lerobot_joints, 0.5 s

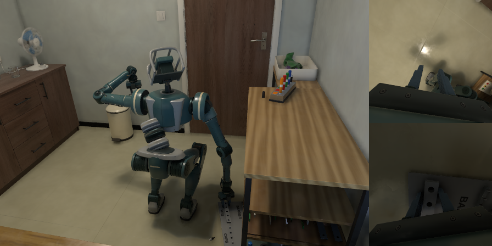R joints -14 30 -48 38 -126 12 -35, 38 -383 20, -2 0 -100, 58 -81 -1, 38. L joints 68 89 -36 126 -74 114 60, 302 381 737, 8 3 -100, 34 -94 0, 36. Torso joints 23. Base. Camera -1472 -590 1486, 85 28 -45, 29 -96 -5
{"right_j1.pos": -13.7, "right_j2.pos": 29.5, "right_j3.pos": -47.7, "right_j4.pos": 37.8, "right_j5.pos": -126.3, "right_j6.pos": 11.6, "right_j7.pos": -34.9, "right_grip.pos": 35, "left_j1.pos": 68.3, "left_j2.pos": 88.8, "left_j3.pos": -35.7, "left_j4.pos": 125.9, "left_j5.pos": -74.5, "left_j6.pos": 113.5, "left_j7.pos": 59.7, "left_grip.pos": 33, "t1.pos": 22.6, "forward.pos": 0.0, "left.pos": 0.0, "turn_left.pos": 0.0}

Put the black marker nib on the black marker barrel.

{"right_j1.pos": -10.1, "right_j2.pos": 31.2, "right_j3.pos": -54.9, "right_j4.pos": 37.6, "right_j5.pos": -121.5, "right_j6.pos": 10.9, "right_j7.pos": -44.7, "right_grip.pos": 0, "left_j1.pos": 68.3, "left_j2.pos": 88.8, "left_j3.pos": -35.7, "left_j4.pos": 125.9, "left_j5.pos": -74.5, "left_j6.pos": 113.5, "left_j7.pos": 59.7, "left_grip.pos": 33, "t1.pos": 22.6, "forward.pos": -0.1, "left.pos": 0.0, "turn_left.pos": 0.0}
